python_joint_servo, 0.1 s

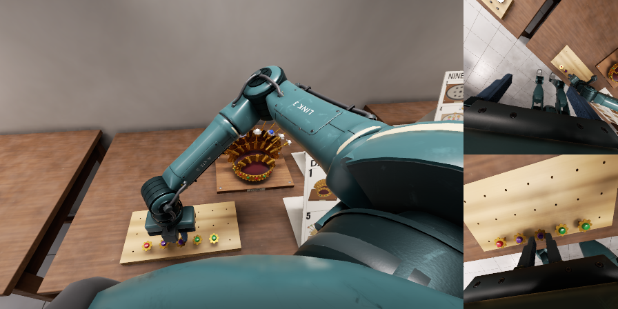R joints 84 20 -120 106 -105 61 -60, 355 -53 85, -1 1 -100, -49 -87 -1, 21. L joints 123 41 -97 92 -65 104 -128, 450 201 484, 0 0 -100, 0 -100 0, 110. Torso joints 457. Base. Head -36 46. Camera 95 -47 636, 57 -41 -72, -58 -81 0
right.servo_j([1.464, 0.345, -2.086, 1.842, -1.827, 1.061, -1.049])
right.gripper.move(0.021)
left.servo_j([2.142, 0.722, -1.693, 1.607, -1.131, 1.810, -2.229])
left.gripper.move(0.110)
torso.move(0.457)
base.move(0.000, 0.000, 0.000)
head.move(-0.623, 0.798)

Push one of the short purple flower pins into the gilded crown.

right.servo_j([1.432, 0.332, -2.100, 1.813, -1.854, 1.043, -1.047])
head.move(-0.620, 0.796)
